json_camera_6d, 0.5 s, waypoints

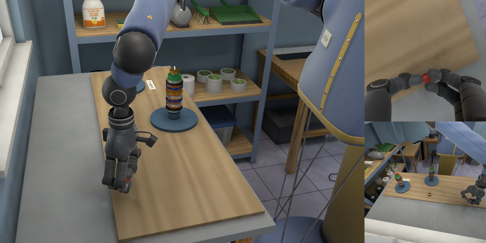R -147 158 943, -3 86 50, -28 48 -83, 6, tips 0 -17 158, 15 13 161, -15 10 160. Base. Camera 668, 2 -86 -51
{"arm": {"position": [-0.147, 0.158, 0.943], "rotation": [0.959, 0.162, -0.231, -0.281, 0.475, -0.834], "gripper": 0.006, "thumb": [0.000, -0.017, 0.158], "index": [0.015, 0.013, 0.161], "middle": [-0.015, 0.010, 0.160]}, "base": [0.000, 0.000, 0.000]}

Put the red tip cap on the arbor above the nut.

{"arm": {"position": [-0.092, -0.016, 1.033], "rotation": [0.999, 0.038, -0.016, -0.033, 0.504, -0.863], "gripper": 0.000, "thumb": [0.000, -0.015, 0.157], "index": [0.015, 0.008, 0.158], "middle": [-0.015, 0.009, 0.159]}, "base": [0.000, 0.000, 0.000]}
